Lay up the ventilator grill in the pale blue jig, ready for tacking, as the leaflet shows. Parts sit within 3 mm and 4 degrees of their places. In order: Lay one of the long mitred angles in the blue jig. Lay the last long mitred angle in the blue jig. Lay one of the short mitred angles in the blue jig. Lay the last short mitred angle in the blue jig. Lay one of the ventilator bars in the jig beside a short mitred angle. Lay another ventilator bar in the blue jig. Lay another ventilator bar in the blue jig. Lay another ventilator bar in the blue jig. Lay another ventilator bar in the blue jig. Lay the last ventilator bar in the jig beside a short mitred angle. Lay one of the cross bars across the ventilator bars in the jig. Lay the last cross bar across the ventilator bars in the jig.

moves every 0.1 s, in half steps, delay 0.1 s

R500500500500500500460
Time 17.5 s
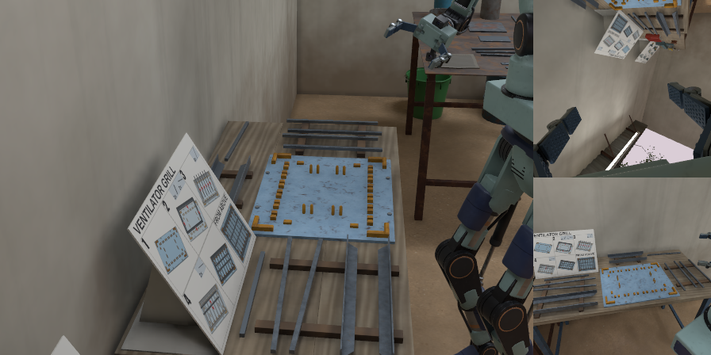C526 R593629707437507422572544446138e667546738

R495504480500498500460
R484512449502496498460
R472516422504494494460
R467518406507492487460
R467520402511490483460
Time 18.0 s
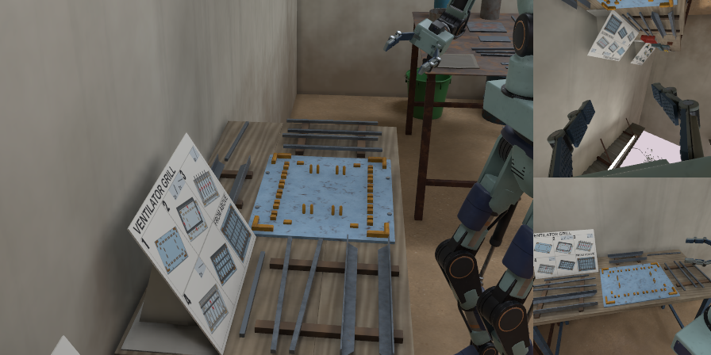C526 R589632695440510420575542449092e663545737

R467522400515490483460
R467520398517490483460e460470449
R467520396517490481467e462472445
R467520398517490481500e460474443
R467520396519490483500e460478441
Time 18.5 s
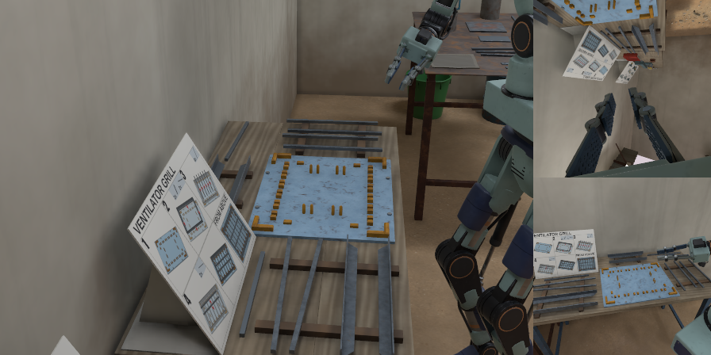C526 R579637667452530417586534463023e651538725

R469520396519490485500
R469520396519490485500
R471518396521488484500
R473518396521488486500
R472520392521490486500
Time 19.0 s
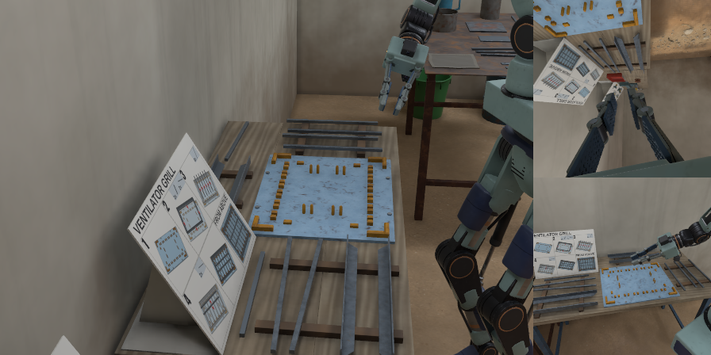C526 R571643639468551420594526478023e640534711

R474520392521494486500
R476520391521498488500
R480518391521502488500
R482518393521504488500
R483520397521504490500e464508418
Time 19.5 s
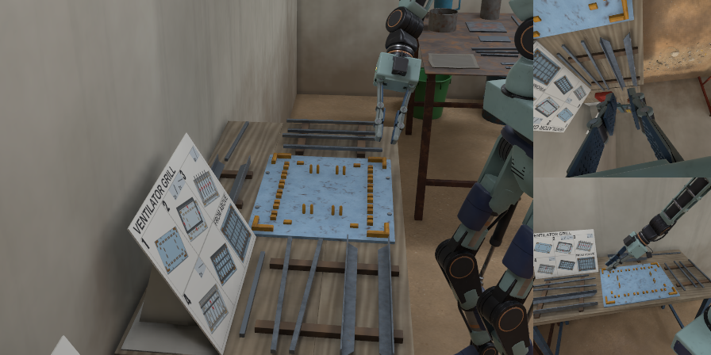C526 R565649610479569431598516486023e626535696

R485520399521504490500e469510408
R485518403519506491500e481510397
R489516403519504491500e490514390
R491518400519504491500e492524386
R491520396521504490500e495532380
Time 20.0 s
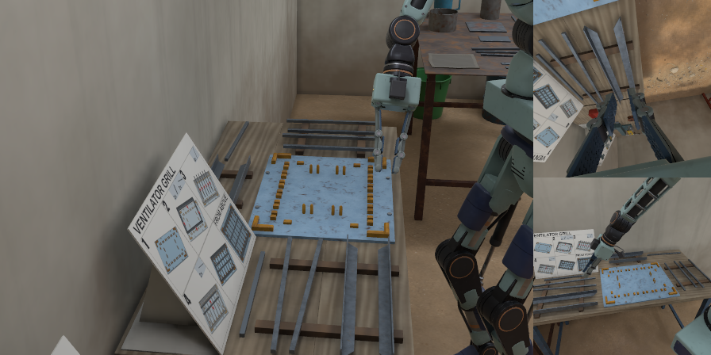C526 R561654582485583446599509486023e619538669

R493522396521502490500e497542380
R493522400519502491500e498550388
R495520408516502493500
R496518418510502495500
R495514432506502498500
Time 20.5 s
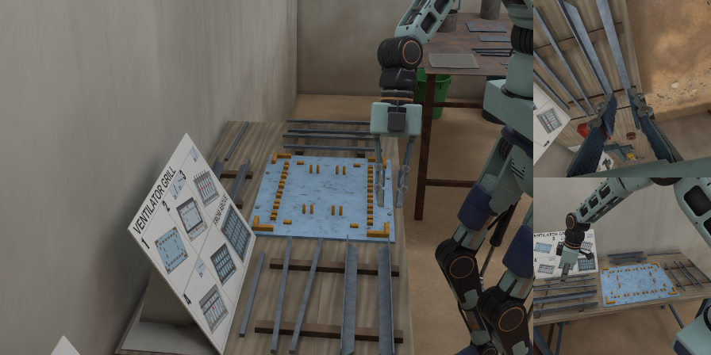C526 R559659558493591460599502486023e617550639

R496512444502500498500
R497510456500500500500
R498508466500500500500
R499504480
hold
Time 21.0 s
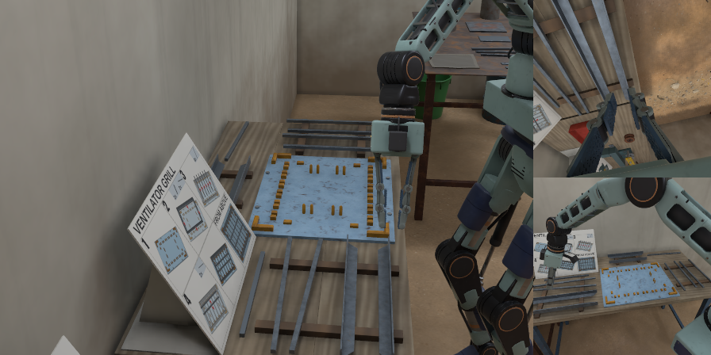C526 R557662543495593464599500485023e615561627

hold
hold
R504528504
R507556510
R507578514
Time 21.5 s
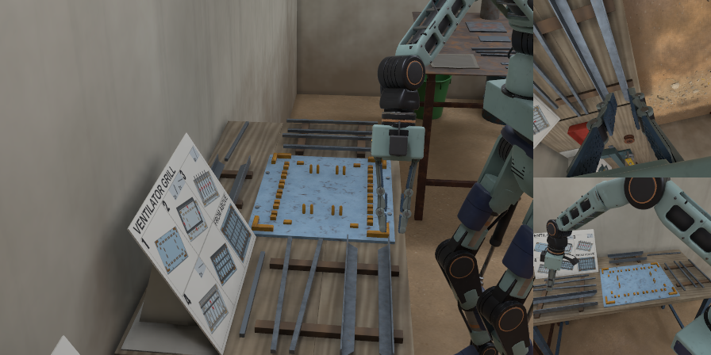C526 R558666543495593463599500485023e615562626

R505582514
R507582514
R507576512
R506568506
R502560498
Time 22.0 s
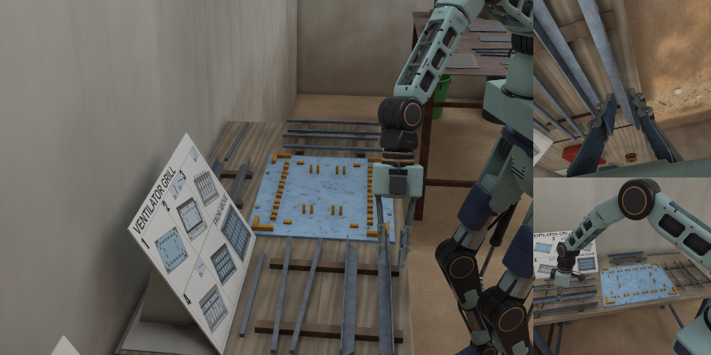C526 R560688547495593463599500485023e610570624

R499550492
R499542488
R499534488
R499526490
R500514494
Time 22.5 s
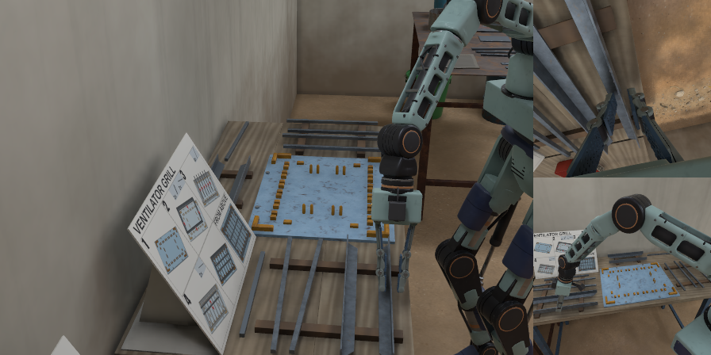C526 R559700544495593463599500485023e607579621

hold
hold
hold
R500500500500500500477
hold
hold
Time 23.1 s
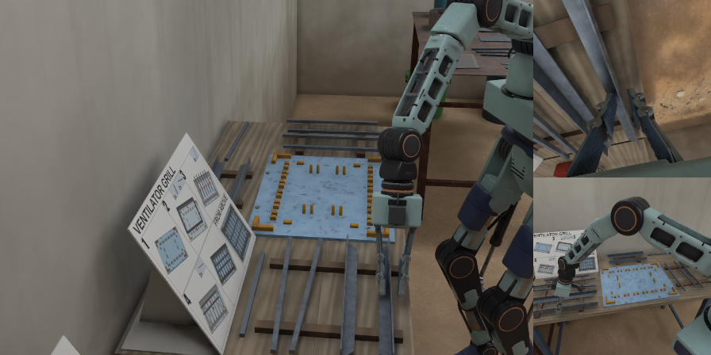C526 R559701543495593463599500485021e607581620

hold
hold
hold
R500486500
R500464500
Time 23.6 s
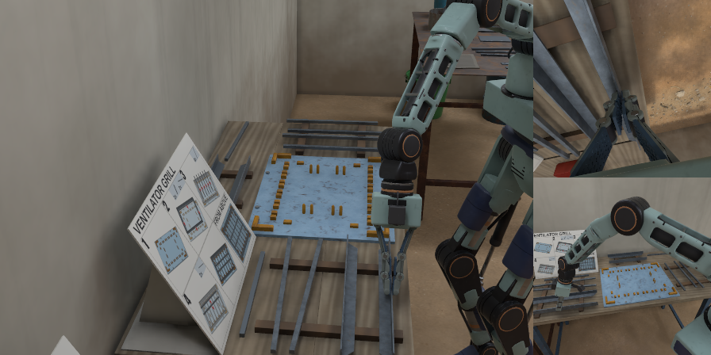C526 R559701543495593463599500485003e607581620

R501442518
R506438552
R508452580
R509474596e489442567
R511490603e485452569
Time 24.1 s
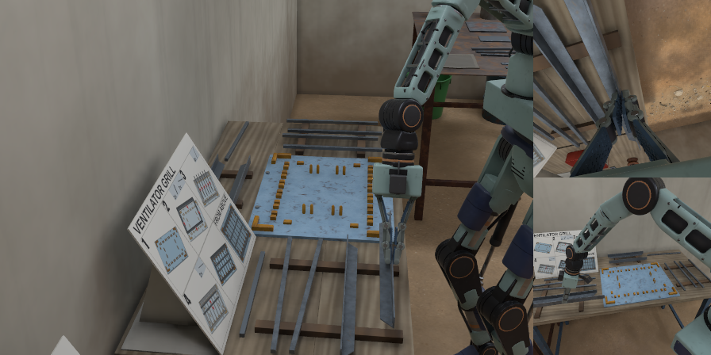C526 R561689553494593463599500485003e609567628

R513496603e487460567
R513496603e489464567
R512498607504500498500e489468569
R512498605
R511498601
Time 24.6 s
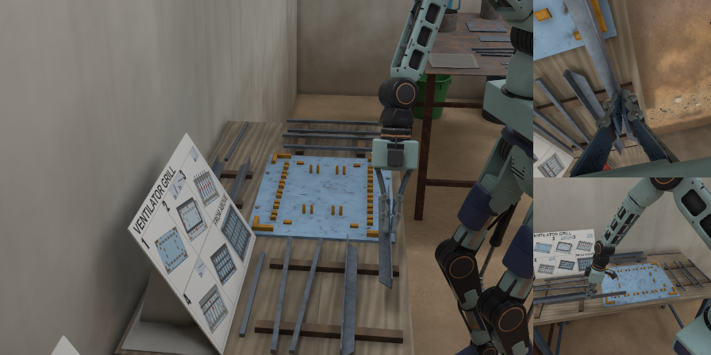C526 R565688584494593464599500485003e605556648

R514498605
R512496605
R513498605
R511498603502500500500
R511498603
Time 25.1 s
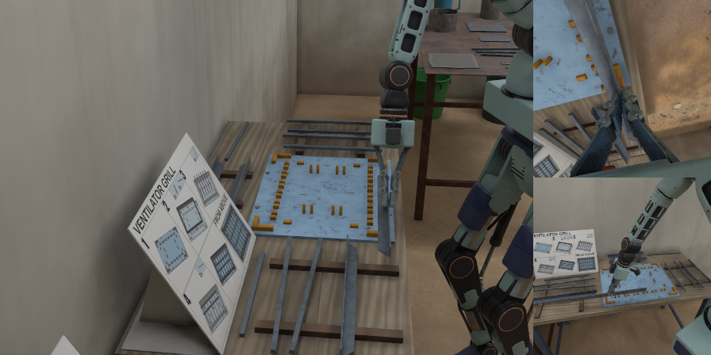C526 R568689613494593464599501485003e604550669

R511498603
R513498601502500498500
R511498595
R510498587
R510502580502500500500
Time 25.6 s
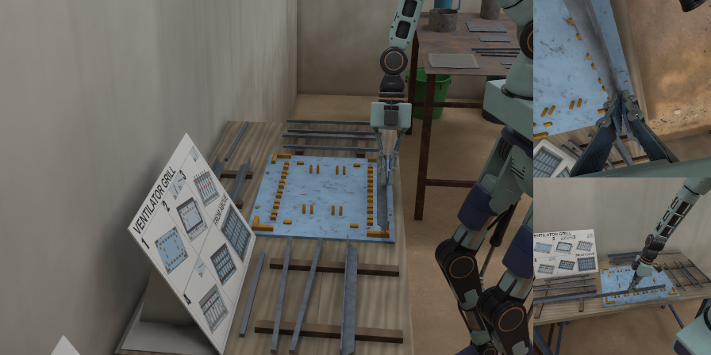C526 R572689640495594465599500486003e608547689

R509508568
R508514554
R505518542
R502522526
R501518512
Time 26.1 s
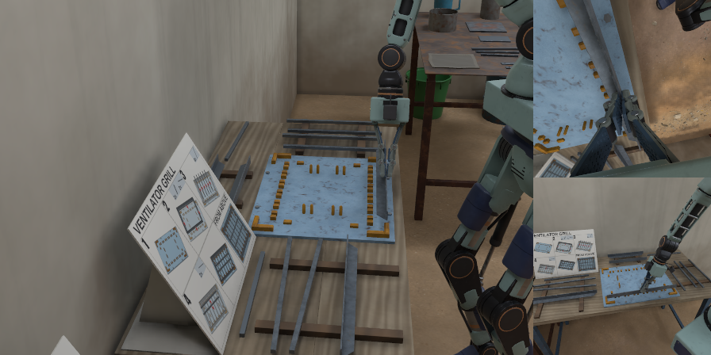C526 R574692655495594466599500486003e610548701

R500508504
hold
hold
R494506502
R490514503
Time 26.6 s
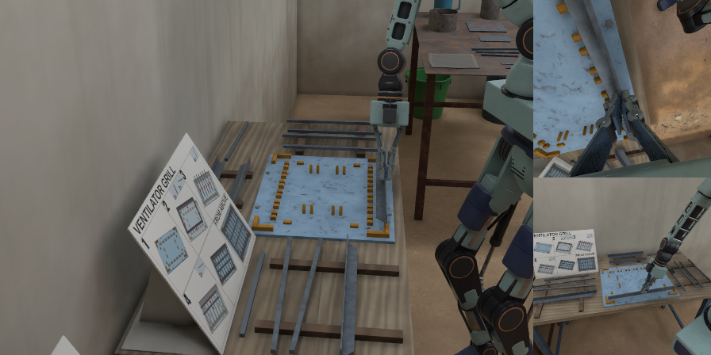C526 R574695656495594466599500486003e608550702

R492516501
R498512500
R502510500
R500510498
R500508496
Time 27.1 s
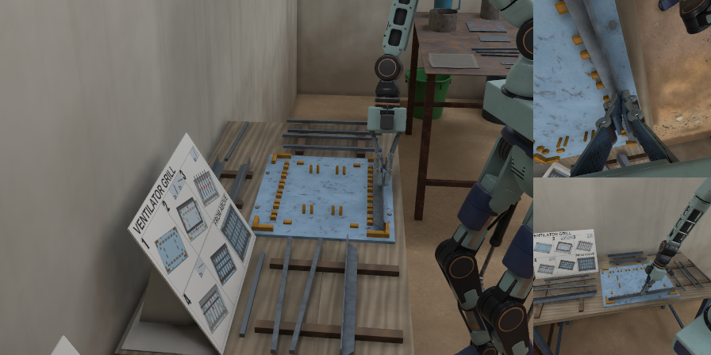C526 R572699657495594466599500485003e605554703

R500504496
R500504498498500500500
R500506500496500500500
R500508502494500500500
R500508502
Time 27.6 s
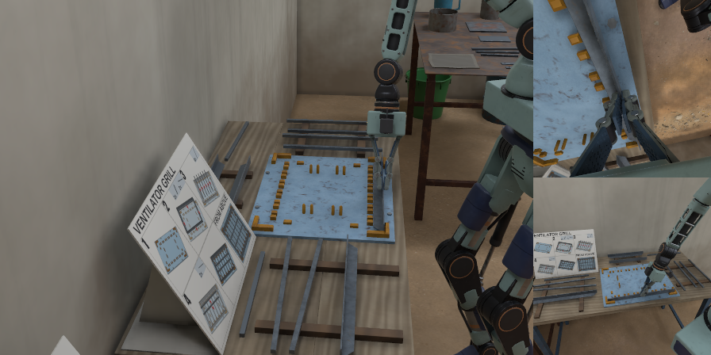C526 R572701656495594465599500486003e603556704

R500504504
hold
R502498500
hold
hold
hold
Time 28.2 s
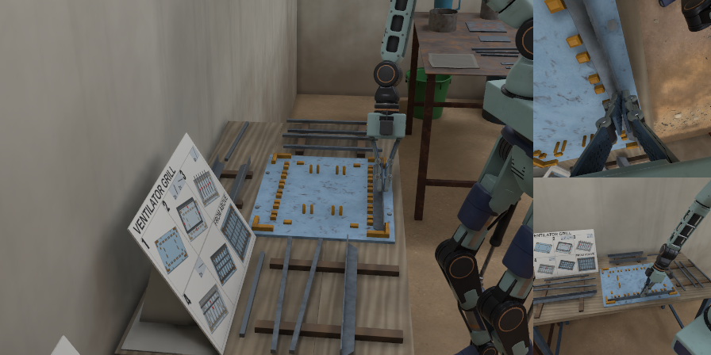C526 R572703656495593463599500486003e602558707

R500500500500500500514
hold
hold
hold
R500484500
R500452496e532464496
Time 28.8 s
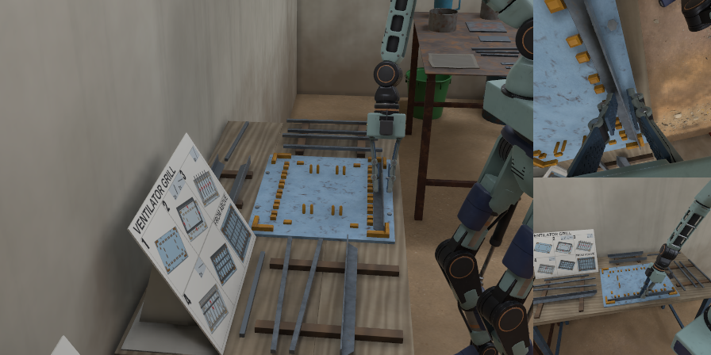C526 R572703656495593463599500486020e602558707

R492430478e541448479
R484428451e533450452
R475442424
R471458408
R469470404
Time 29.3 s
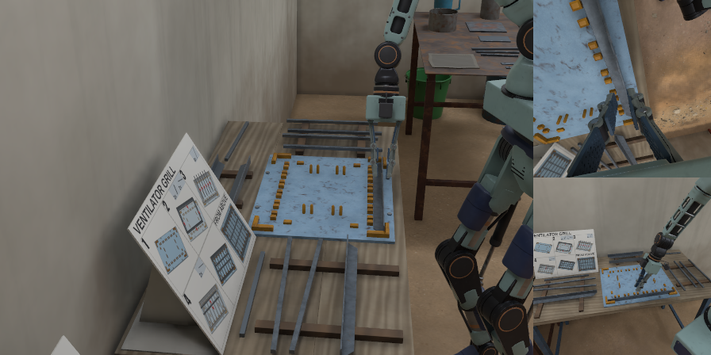C526 R569687646494593464599500486020e610547697

R469476402
R469478402
R469478402
R469476400498500502500
R469478402
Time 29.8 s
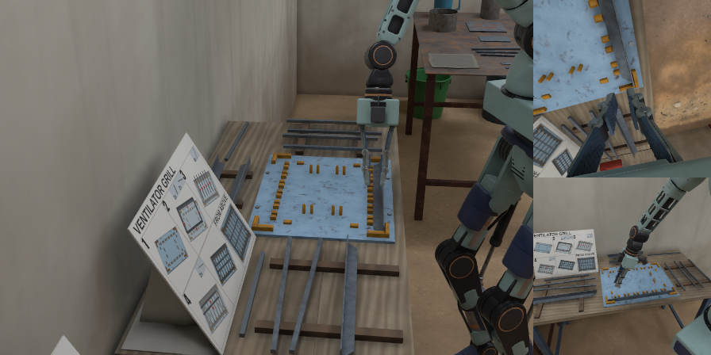C526 R560680619495593464599500486020e607546677

R469476402
R467476400e494518442
R469478402
R469478402
R469476400
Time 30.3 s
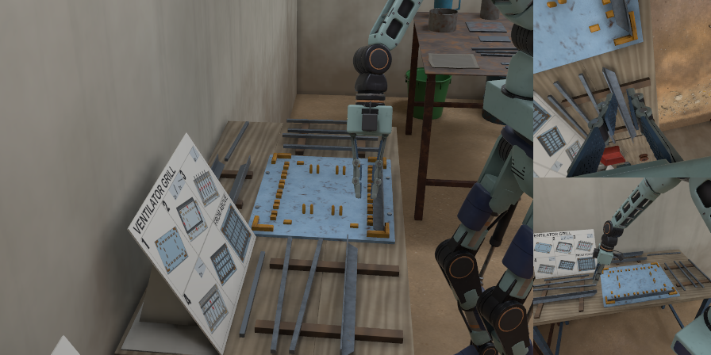C526 R552674595495593463599500486020e606551660

R467476400
R469478406
R471478408
R474482414
R475484426
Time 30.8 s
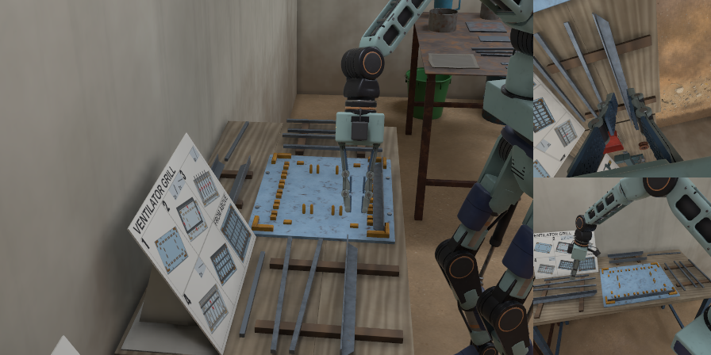C526 R543667566495593463599499486020e604561642

R479484433
R482486443
R485490453
R487492463
R492494476
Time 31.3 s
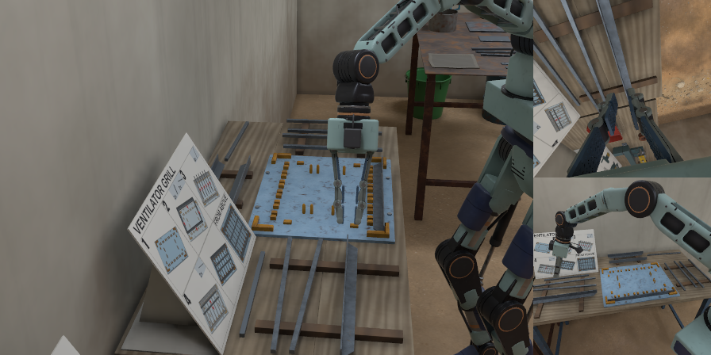C526 R537663549495593463599499486020e602573631

hold
R498498498
hold
hold
R500528506
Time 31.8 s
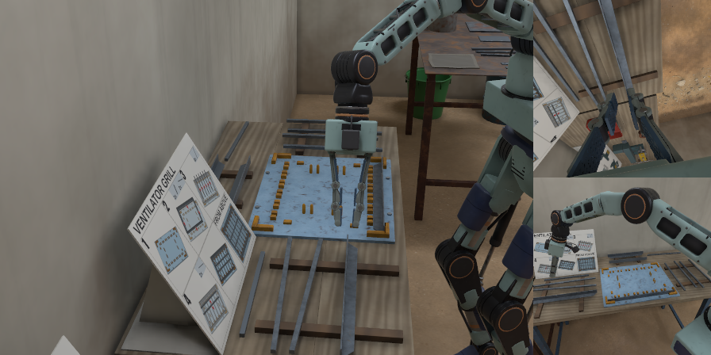C526 R536662546495593463599500486020e602576629

R501556512
R503578514
R503584516
R503580514e480528505
R503576512
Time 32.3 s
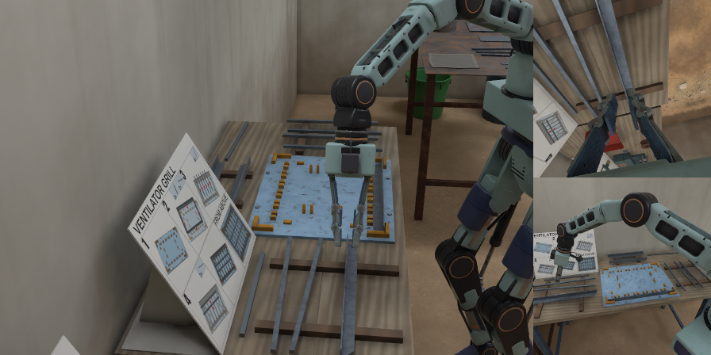C526 R536677549495593462599500486020e600580629

R500568504
R500560498
R501550492
R499542488
R497532486
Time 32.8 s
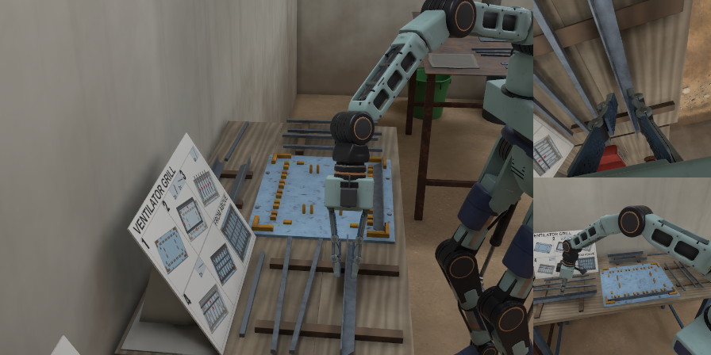C526 R537695549495593462599500486020e596590628

R497526488
R500514494
hold
hold
hold
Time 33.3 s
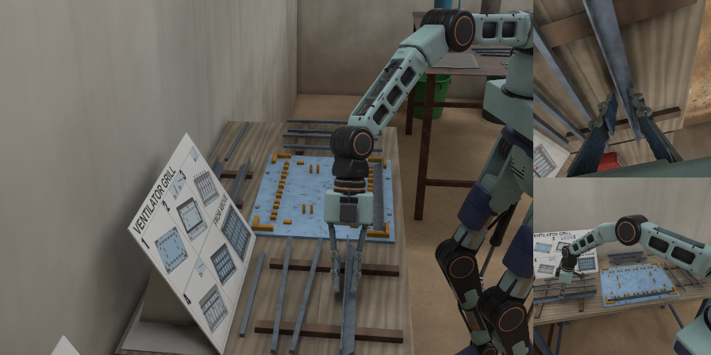C526 R536701547495593462599500485020e596596626

R500500500500500500480
hold
hold
hold
hold
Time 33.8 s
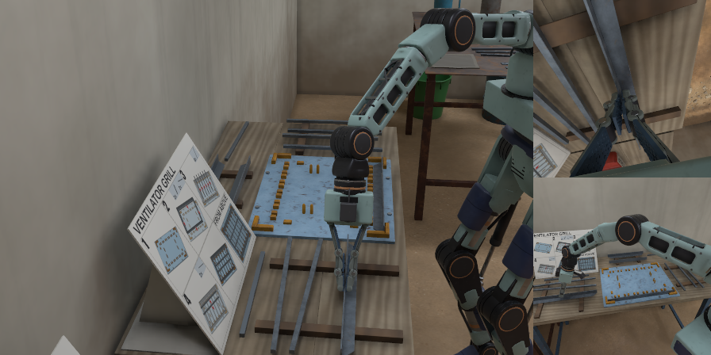C526 R536701547495593462599500485003e596596626

hold
R500496500
R500476500
R496450506
R486438533
R479444566
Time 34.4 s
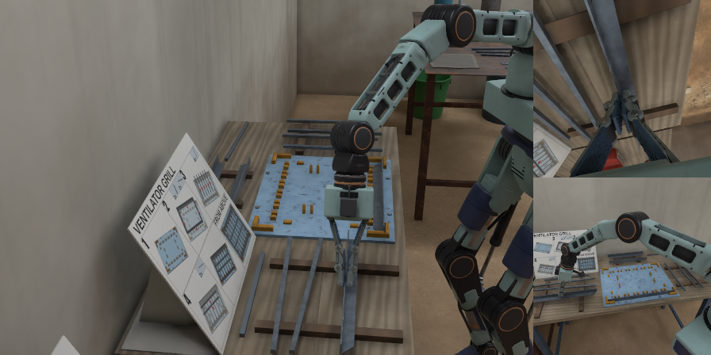C526 R536696547495593463599500485003e597592627

R472464588
R467480599
R467494601
R467498601502500500500
R467498603e476486564
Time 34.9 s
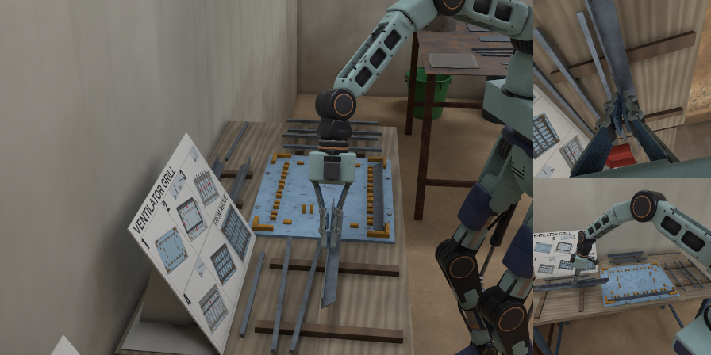C526 R530688567494592462599500485003e593579642

R467498603
R467496603502500498500
R469496600
R469498600
R467498601
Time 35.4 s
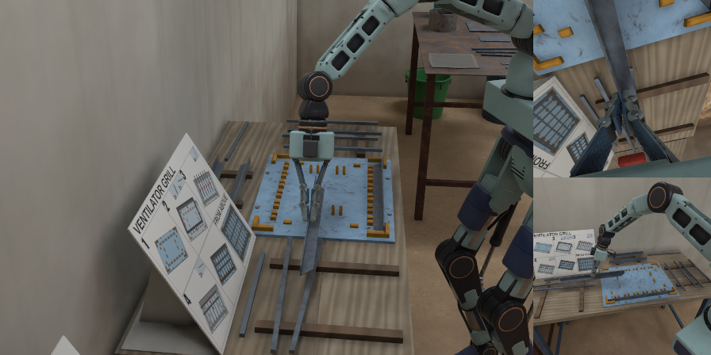C526 R521688595495593463599500486003e588576659

R467496603502500500500
R469498600
R469498598
R467498601
R467498603e490516557
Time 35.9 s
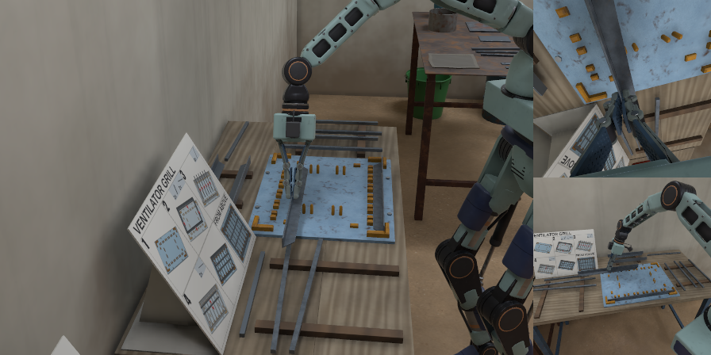C526 R512688626495593464599500486003e585577674

R467498601502500500500e492520555
R469498596
R470498590
R474500580
R477506570
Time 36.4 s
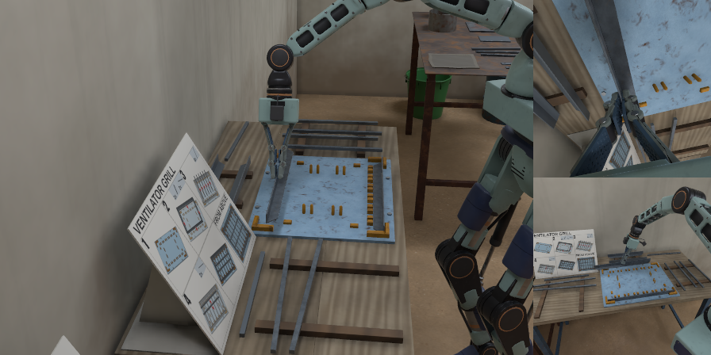C526 R503688652495594465599500486003e583583687

R484514555
R487522545
R490526529
R495524514
R498514506
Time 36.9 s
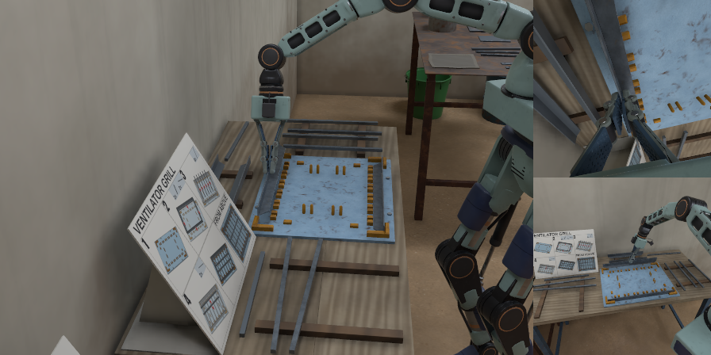C526 R499693667495594465599500486003e581591693

R500502502
hold
hold
hold
hold
R500504500
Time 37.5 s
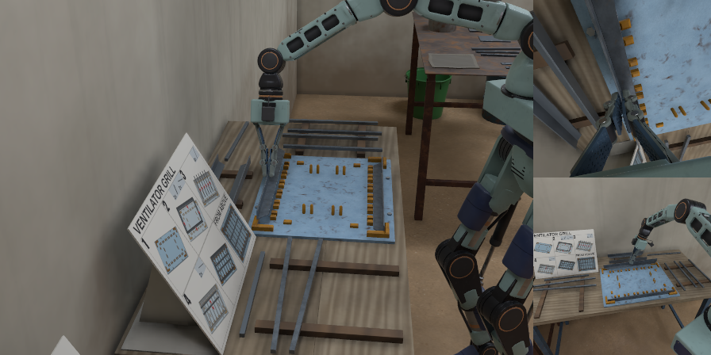C526 R499696667495594465599500486003e581593693

R500512500
R500516498
R500512498
R500508496
R500504496
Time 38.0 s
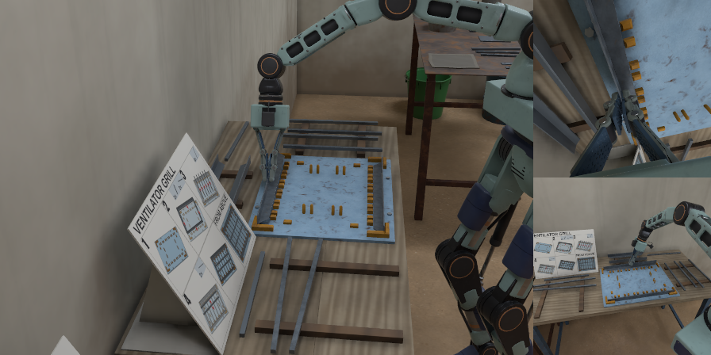C526 R499699667495593465599500486003e581595693

R500504498498500500500
R500506500496500500500
R500508502
R500508502496500502500
R500504502
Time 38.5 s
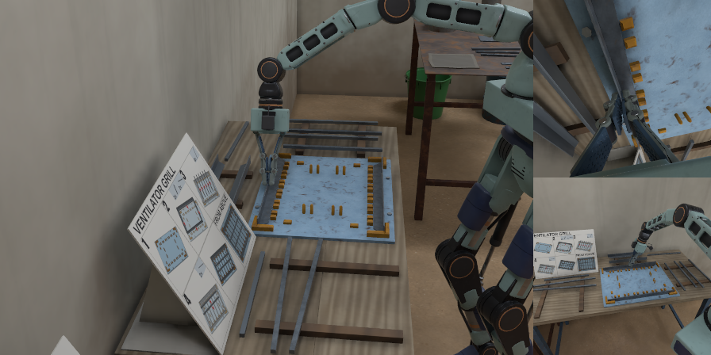C526 R498702667495593463599500486003e580597694

R500500502
hold
hold
R500500500500500500514
hold
hold
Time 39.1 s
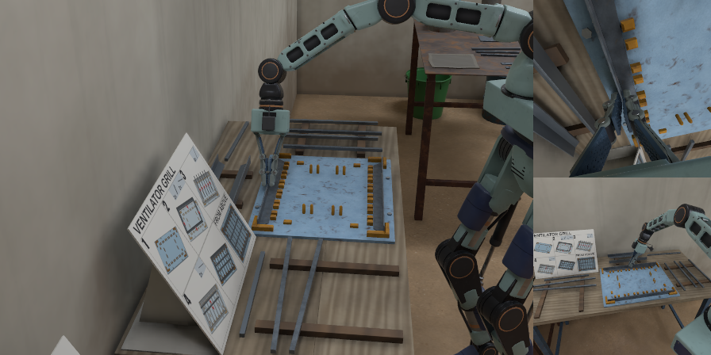C526 R498702667494592462599501486010e580598695

hold
R502486500502500500500
R500460500504500500500
R500440498512500497500
R500434496522500496500
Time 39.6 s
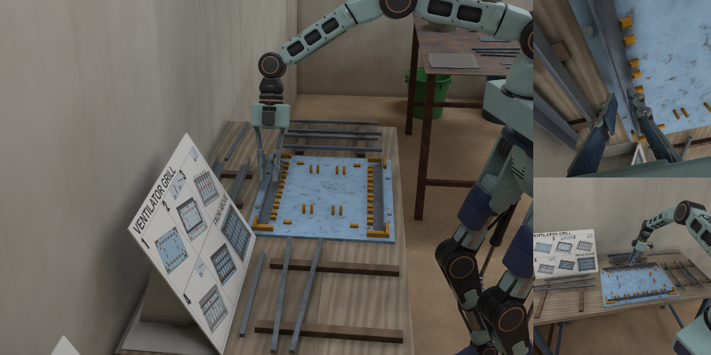C526 R498698667494593463599501486020e581594694

R500438494526500496500
R500446496524500496500
R500460498516500497500
hold
R500496502502500500500
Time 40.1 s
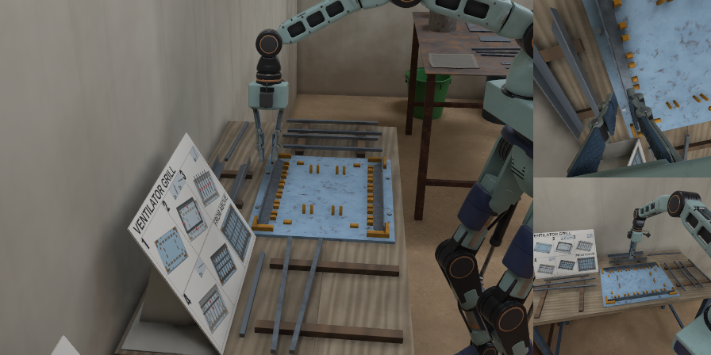C526 R499682666497598482599500486020e582584683

hold
hold
R500502498
R502502496 B501501498
R506500494500498500500 B503501496
R507500491 B504502494
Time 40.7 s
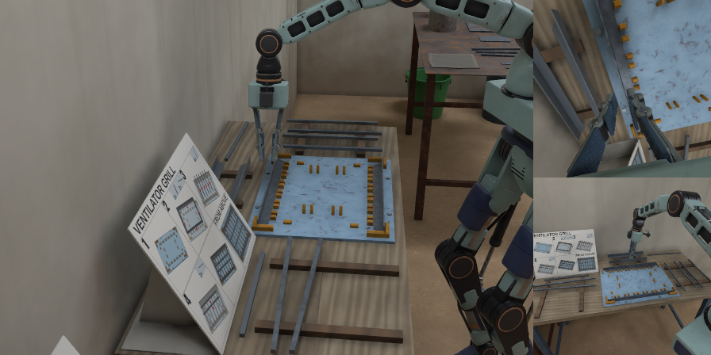C526 R499683666497598482599500486020e582584682

R511500487500496500500 B505502493
R515500485500496500500 B506503491
R515498483500496500500 B508504489
R516500480500494500500 B509504487
R520500478500494500500 B510504486
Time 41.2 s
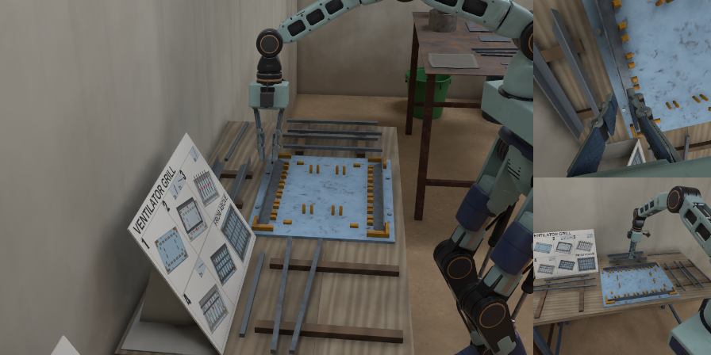C526 R499683665497598483599501486020e581580682

R524500477500494498500 B511505484
R525500475500492498500e510482501 B511506483
R526500472500492500500 B512506482
R528500471500492500500 B513506481
R527498469500492500500 B514506480
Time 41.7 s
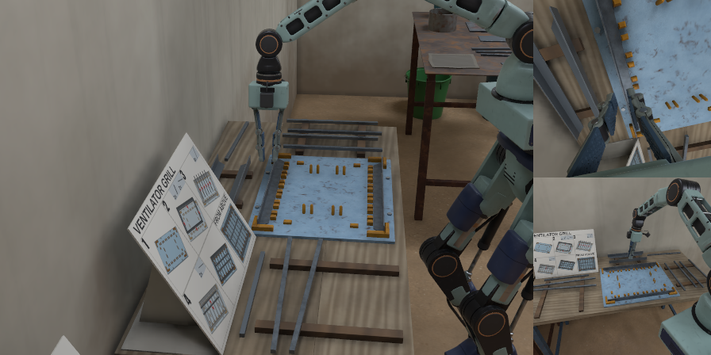C526 R499683665497598483599500486020e579575682

R529500468500492500500 B515506479
R530500467498492498500 B515506479
R532500467500490498500 B515507479
R531500466500490500500 B514507479
R531500467500492500500 B514507478
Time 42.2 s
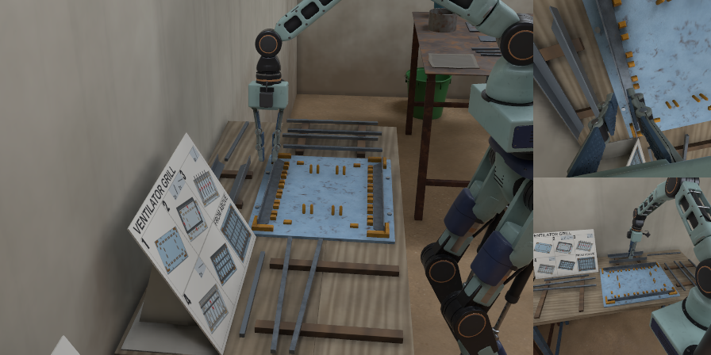C526 R499683665497598482599500487020e575568681

R531498469499492498500 B515507478
R530500468499492498500 B515507478
R531500465500490500500 B515507479
R530500469500490500500 B514506480
R528498471500492500500 B514506481
